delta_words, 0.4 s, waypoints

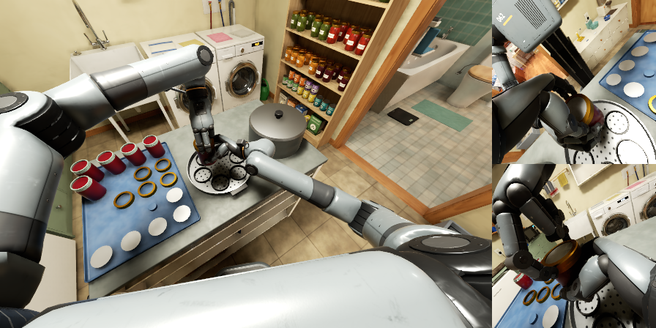R -152 475 399, -88 39 -28, -31 -2 95, 58, tips 18 8 124, 27 81 124, 6 83 124, -14 43 57. L -148 412 400, -2 100 1, -29 -2 96, 65, tips 20 -7 124, 27 -89 125, 6 -88 125, -14 -43 56. Camera 643, 0 81 59, 100 0 0

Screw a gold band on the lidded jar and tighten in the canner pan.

R right 2 up 1 ccw 1 open 1t500499500i500502500m500501500r500500500 L up 1 near 1 cw 1 close 15t495472496i500513500m500515498r500500500
